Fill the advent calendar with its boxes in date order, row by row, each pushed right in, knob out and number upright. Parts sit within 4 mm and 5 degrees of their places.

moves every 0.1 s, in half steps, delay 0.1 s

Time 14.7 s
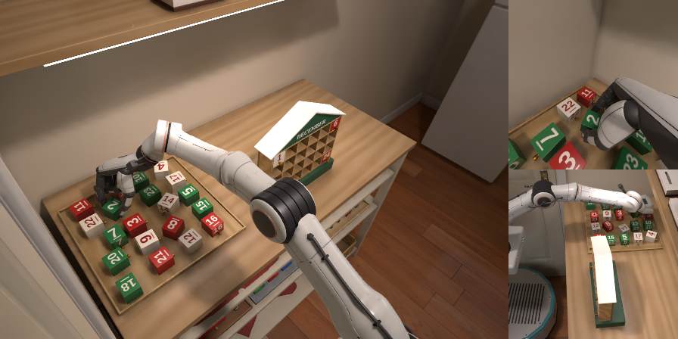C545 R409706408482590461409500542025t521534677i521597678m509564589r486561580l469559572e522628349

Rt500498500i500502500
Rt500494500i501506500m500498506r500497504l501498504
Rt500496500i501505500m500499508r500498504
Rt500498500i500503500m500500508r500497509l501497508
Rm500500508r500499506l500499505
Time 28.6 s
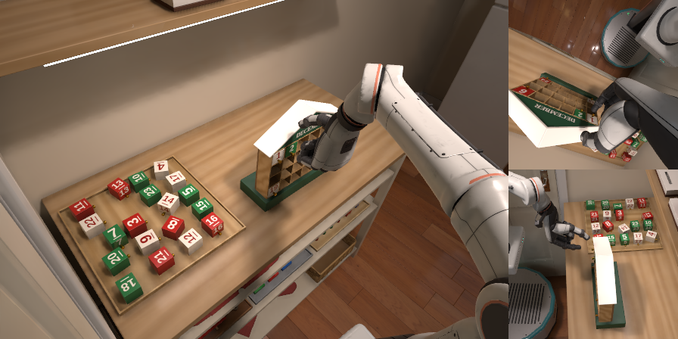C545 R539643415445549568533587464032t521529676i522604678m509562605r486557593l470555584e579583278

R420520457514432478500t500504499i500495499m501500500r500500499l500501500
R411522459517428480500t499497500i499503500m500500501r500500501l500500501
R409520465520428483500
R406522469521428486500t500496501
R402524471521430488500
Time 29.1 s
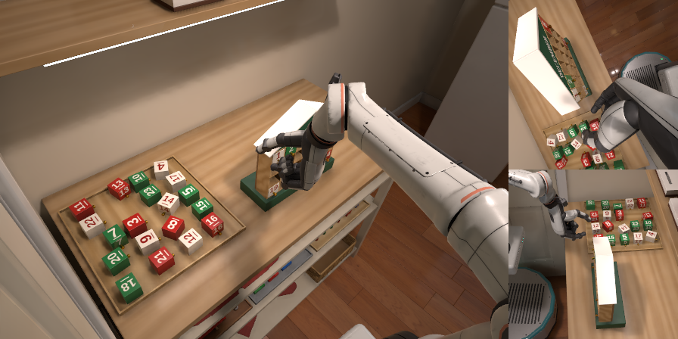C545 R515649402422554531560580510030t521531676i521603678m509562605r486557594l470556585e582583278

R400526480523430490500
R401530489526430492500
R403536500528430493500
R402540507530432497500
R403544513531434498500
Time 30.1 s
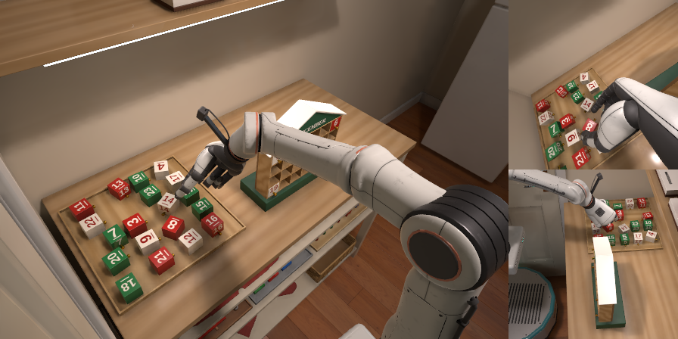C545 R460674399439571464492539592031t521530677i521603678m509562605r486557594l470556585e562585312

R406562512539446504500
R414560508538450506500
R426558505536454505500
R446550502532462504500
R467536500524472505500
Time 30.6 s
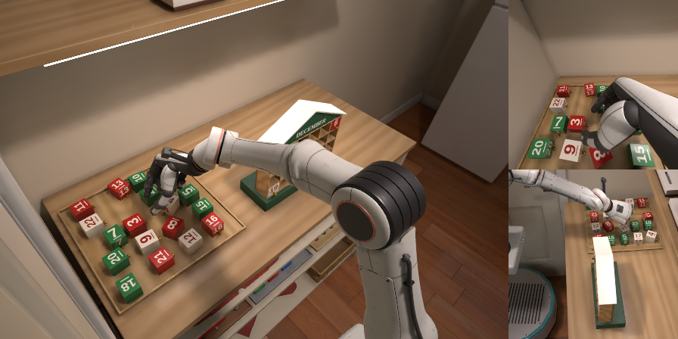C545 R439691401459584464445509583031t521530677i521603678m509562605r486557594l470556585e547594327

R484522501515482504500
R494510501508492503500
R499502502503498502500
hold
hold
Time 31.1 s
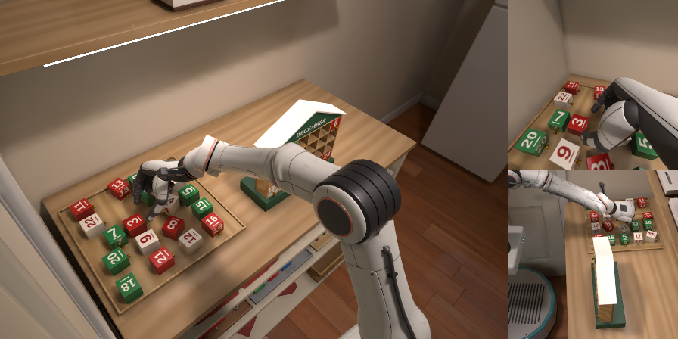C545 R435696401463587468435500576031t521530677i521603678m509562605r486557594l470556585e545596329

hold
R503498500
hold
R504498501
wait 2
R500498497
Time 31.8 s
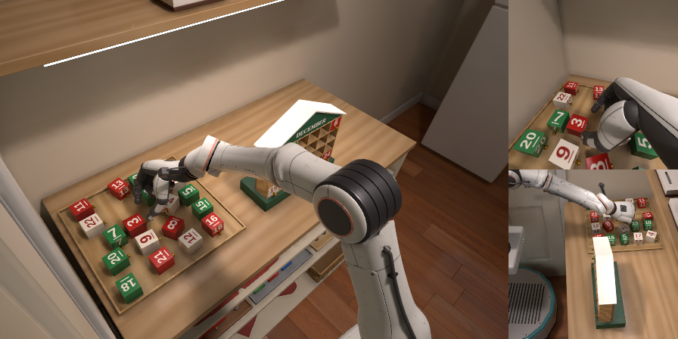C545 R435696401462587468435500576031t521530677i521603678m509562605r486557594l470556585e545596329

R493504490500498500500
R485512484
R485524484500498500500
R490530487
R495530494
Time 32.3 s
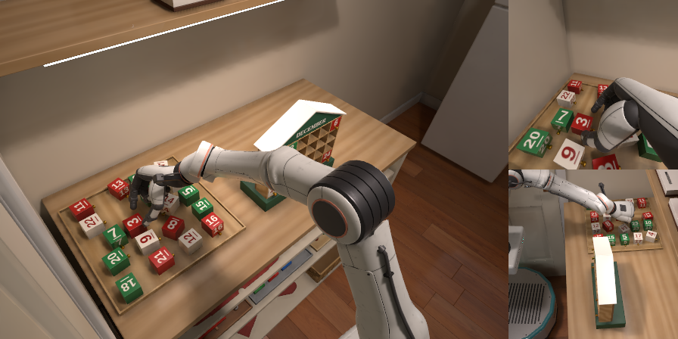C545 R432701398463587467434500575031t521530677i521603678m509562605r486557594l470556585e542598330

R500524497
R503512500
hold
hold
Rt500504500i500499500
Rt500506500i500496500
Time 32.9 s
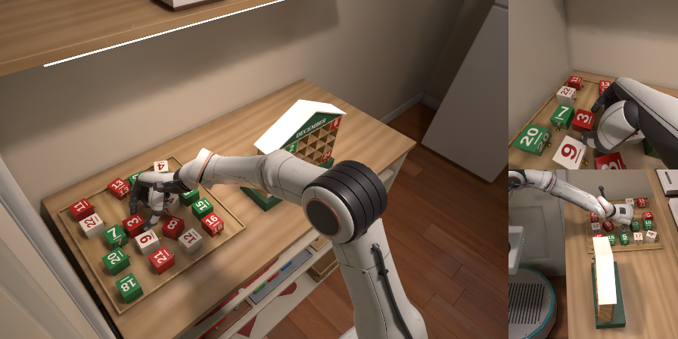C545 R432705398463587467434500575031t521530677i521603678m509562605r486557594l470556585e541599331

hold
Rt500504500i500496500
Rt500504500i500496500
Rt500504500
Rt500504499i500496499r500500499
Rt501513497i502487497m500500497r500500496l501500497
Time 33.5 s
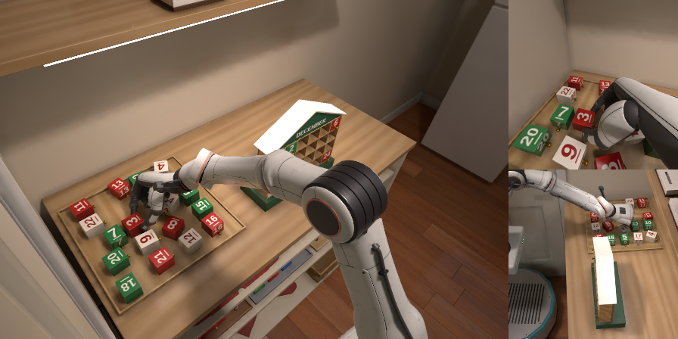C545 R432705398463587467434500575022t522537677i522600678m509562605r486557594l470556585e541599331

Rt502522493i503477494m500500495l501501496
Rt502524493i503476494r500500496
R503494500t502524493i503475493m500500495r500500496l501501496
R503478500m500500496r500500496
R503458500m500500496r500501496l500501497
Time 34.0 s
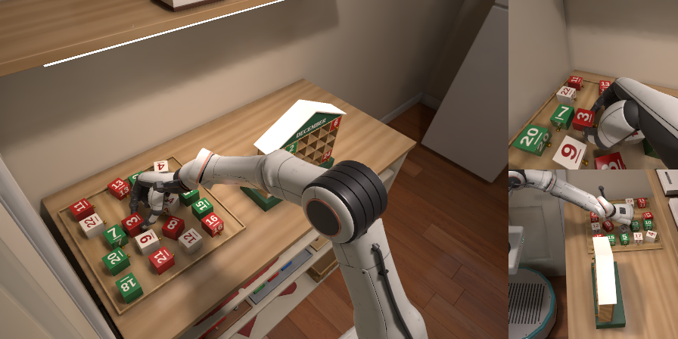C545 R432704398463587467434500575019t522539676i522598678m509562598r486557588l470557579e541598330

R510440497500504500500m500500496r500501496l500501497
R524432495498510499500m500500496r500501496l500501497
R559430492495518494500m500500496r500501496l500501497
R594432491493524490500m500501496r499501497l500501497
R620438487492528487500
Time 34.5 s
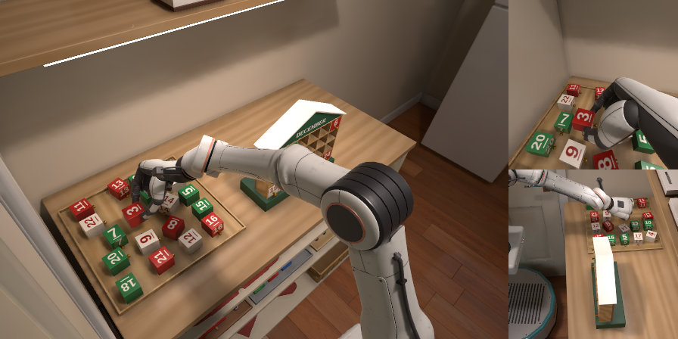C545 R440688397461587469442504582019t522539676i522598678m509562592r486558581l469559574e552589319

R629444484492528487500m500502498r499502498
R630450483494528488500
R633452482495530486500
R633454482496532485500
R633456482498534486500
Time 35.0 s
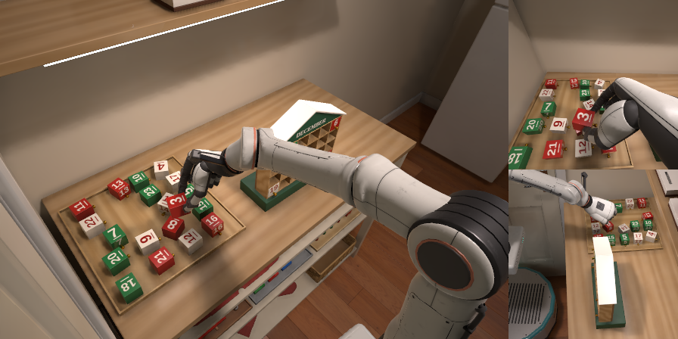C545 R474674392461589476469512594020t522539676i522598678m509564589r485560580l469559572e574582295

R632460487497536488500
R637462490498540489500
R638466499501544488500
R638470509503546490500
R632476527504546491500
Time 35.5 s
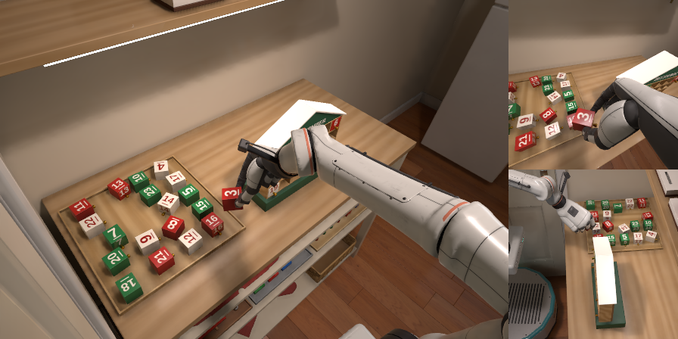C545 R510664391460591491507512599020t522539676i522598678m509564589r485560579l469559572e587585271

R628480546507548490500
R620482560509550492500
R614486571509550494500
R604490585513548500500
R591496598516548502500
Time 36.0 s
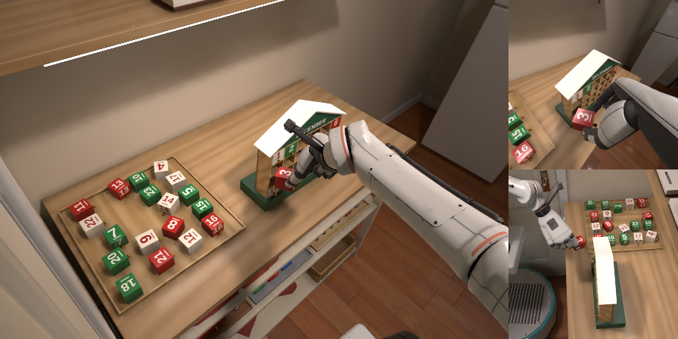C545 R542658406464592515550505586020t522539676i522598678m509564589r485560579l469559572e583585268

R568502596516542505500
R545502586515534506500
R522502561512526507500
R504502535510516507500
R498502516
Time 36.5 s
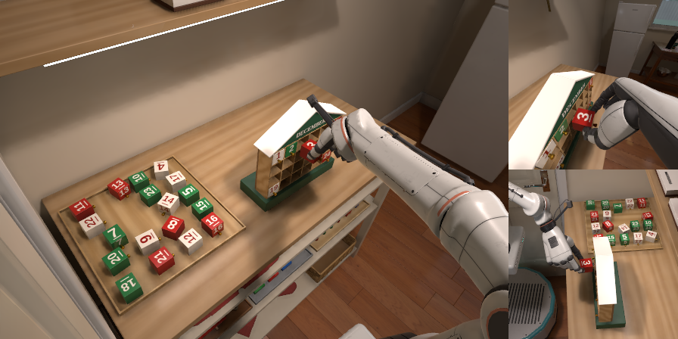C545 R556658428466587536574501568020t522539676i522598678m509564589r485560579l469559572e579583280

hold
R500498500503502500500
hold
hold
hold
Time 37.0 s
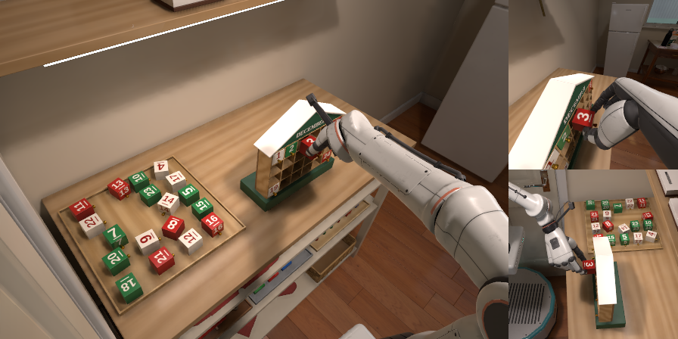C545 R555658429466585539575500566020t522539676i522598678m509564589r485560579l469559572e579583281

hold
R500500500
hold
R500500500
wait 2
R495500496498506499500
R492500497498510496500
R490498503500508497500
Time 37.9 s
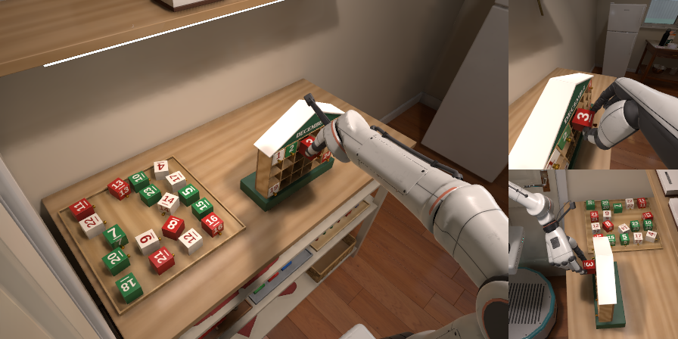C545 R555659429468586540578499563020t522539676i522598678m509564589r485560579l469559572e579582282

R490498507
R491500508500502500500
R492502507500504500500
R494502505
Rt504524493r500501500
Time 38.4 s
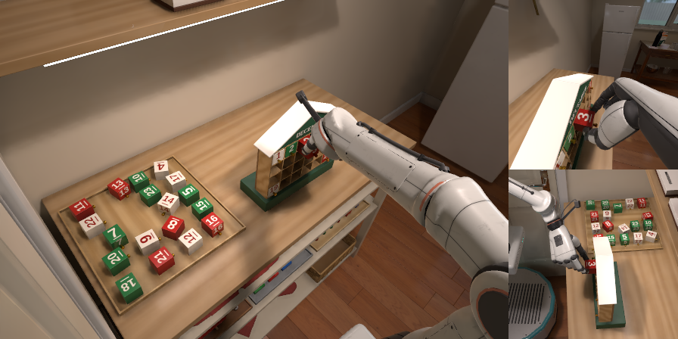C545 R553659431470586541580499560020t521539676i522598678m509564589r485560579l469559572e578582285

R498502503500500500500
hold
Rt504518496i502481496
R499502502t501506499i500494499
R502500501t500499500i500501500
R503500500t500499500
R506500495t500499500i500502500
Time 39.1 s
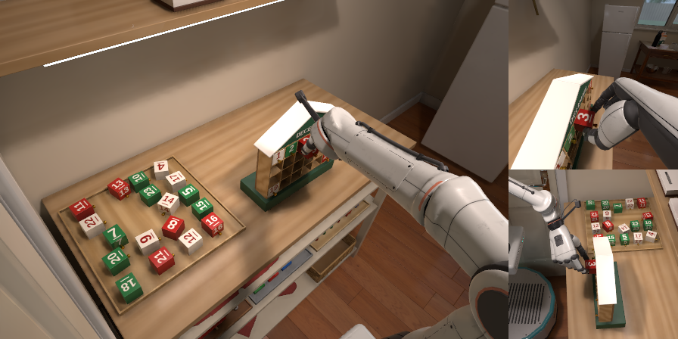C545 R553659431470586541580499560023t521537676i522600678m509564589r486561580l469559572e578582285

R514500485504496501500t500498500i500502500
R521500478507490500500t500493500i500506500m500499503r500499502l500499502
R527496480509484502500t500486500i500511500m500499508r500500505l500500504
R530494490510480503500t501483500i500515500m500499508r500498505l500498504
R529492502513478502500t501482500i500517500m500500509r500498509l502496505
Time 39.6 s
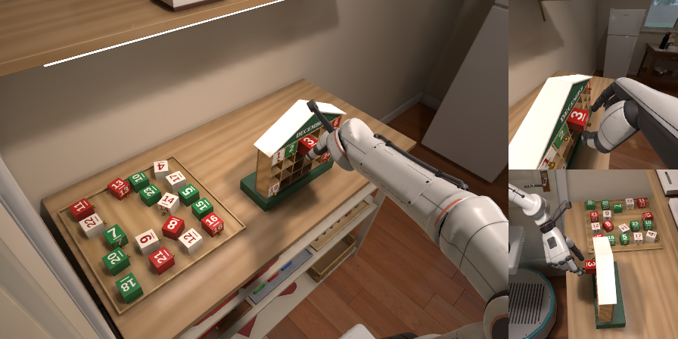C545 R558658427464583543572496569043t521523676i522612678m509563596r486560584l469558576e579583275

R522490511515478504500t501482500i500517500m500499508l501497505
R518488516512480504500t500482500i500517500m500499506r500499507l501500503
R515490514510484503500i500510500m500499504r500500503l501500502
R516490512509488502500i500503500r500500502l501500503
R513492510509490502500m500500501r500500501
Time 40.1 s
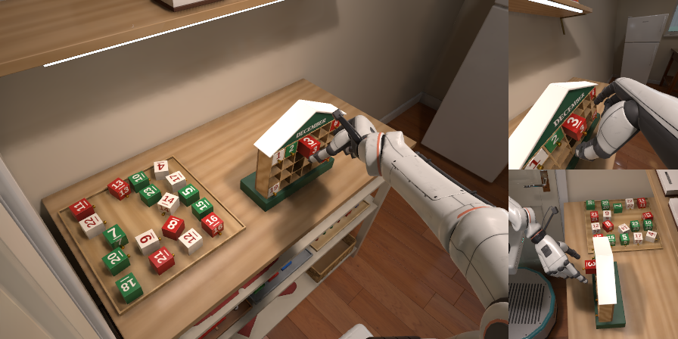C545 R562656430455578544560490579076t521500676i522634678m509561605r486558593l470555582e576584274

R511492508507492500500l500500502
R510496507506494502500
R508496506506492502500l500500501
R508496506504492501500
R507494508504492501500
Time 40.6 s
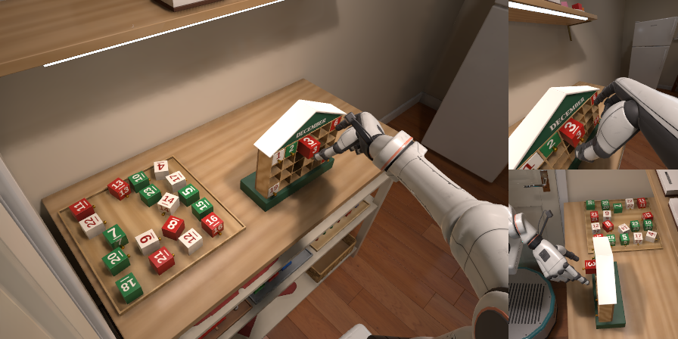C545 R565654433451575545554486583076t521499676i522633678m509562606r486557594l470555584e575583276

R508494509506490502500
R512492511509488502500
R515490514512484501500
R517488518513480502500
R524484525518474503500
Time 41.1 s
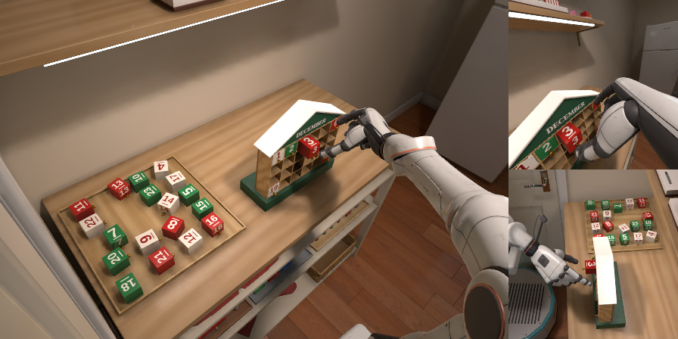C545 R568652436444571543543480588076t521499676i522633678m509562606r486557594l470555584e574582282

R532480531522468504500
R533480532522468504500
R528484529521472506500
R507496528514478505500
R487508528508486503500
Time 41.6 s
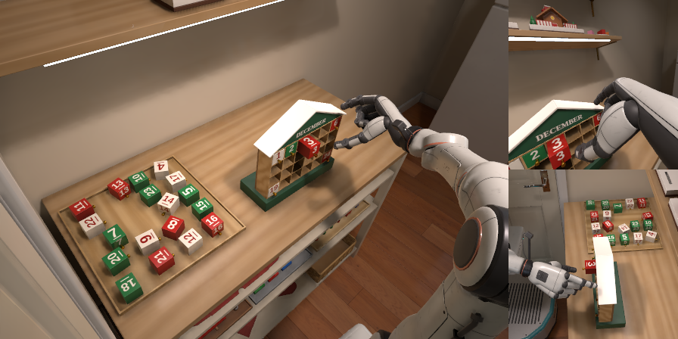C545 R574648444431562538520465592076t521499676i522633678m509562606r486557594l470555584e580582301

R473514522
R474514515502500501500
R481510508
hold
hold
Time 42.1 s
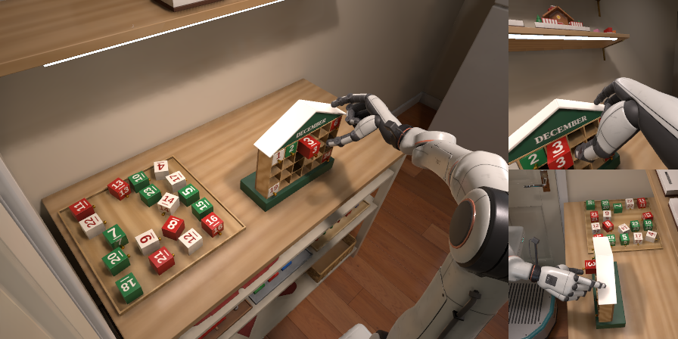C545 R569651448430561537517464592076t521499676i522633678m509562606r486557594l470555584e581583306

hold
hold
hold
R497496498
hold
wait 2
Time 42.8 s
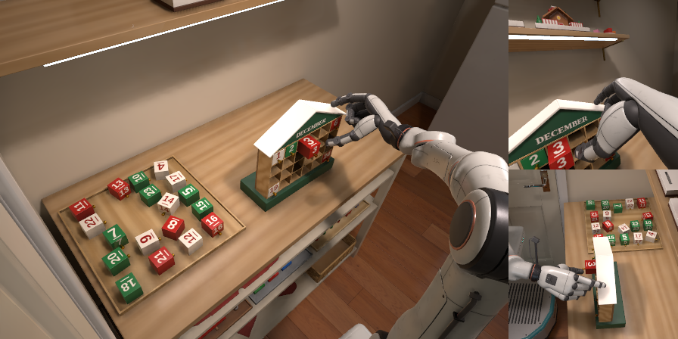C545 R569650448430561537518464592076t521499676i522633678m509562606r486557594l470555584e581583306

R494512495498504503500
R487524490494508505500
R485530486492510507500
R488528486492510507500
R485526494494516508500i498494501
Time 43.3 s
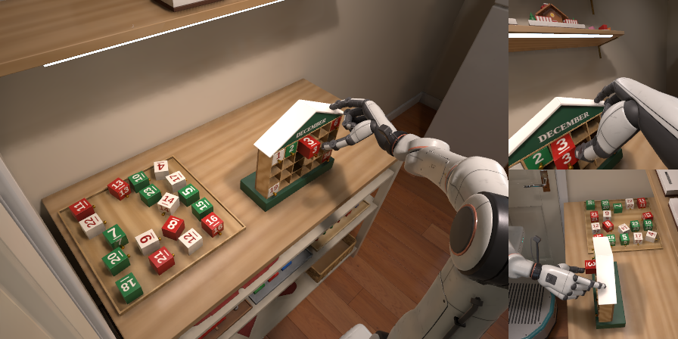C545 R566654446429558541526467591080t521499676i525641677m509562606r486557594l470555584e579582303

R480520503495522506500i496490501
R481518508495522506500i496488502
R480516513497520508500t503502501i495487502
R477518510500522507500t505504501i495486502
R474520508502526507500t506506501i494487501
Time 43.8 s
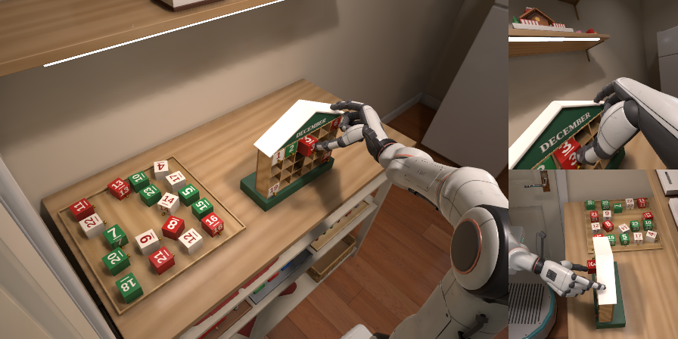C545 R564654448435552555544467584082t517495676i524637678m509562606r486557594l470555584e577582298

R474520505502526507500t508507501i495487501
R475522506501526508500t508507502i495486502
R479522504500522507500t509506502
R484520505498516506500t510506502i496485502
R486520505i496483501
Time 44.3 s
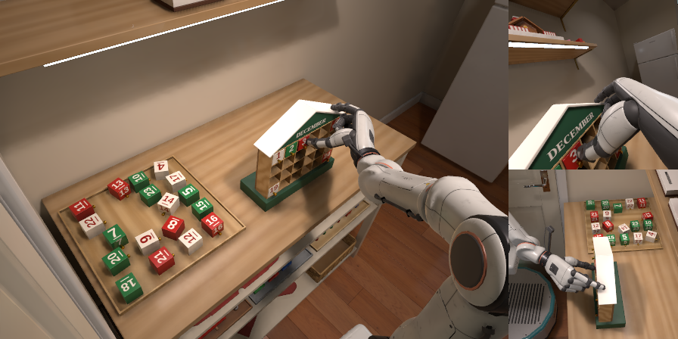C545 R561654450444546569559464572078t518500677i522638678m509562606r486557594l470555584e576582297

Rt511504501i496482501
R496514505494498501500i496481501
R505506504495488496500t512504501i496481501
R517496500498486493500i497481501
R528484493502488491500t503503500
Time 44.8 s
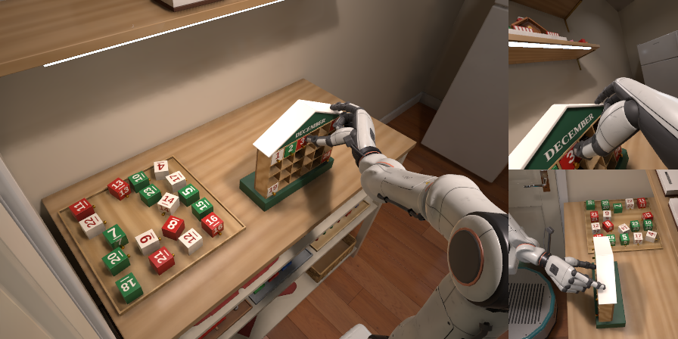C545 R563653450441548565552461576071t529503678i519630678m509562606r486557594l470555584e577582297

R524484491t494498499
R512490494500498500500t492496499i500493501
Ri501500501
R500498500500500500500i501503501
Ri501506500
Rt500501500i502505499
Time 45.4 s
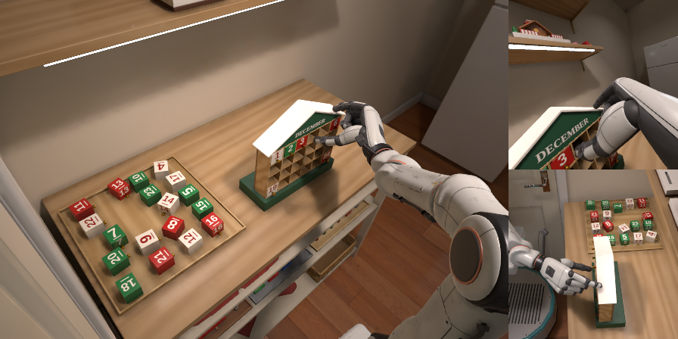C545 R566651449440549563548459577070t522500677i519622679m509562606r486557594l470555584e577582296

R509494492t500507500i502500499
R522488481t499512500i501494499
R526482472502496497500t499512500i500491500
R523484462503488490500t500512500i500489500
R496480442506476482500t500511500i500489500
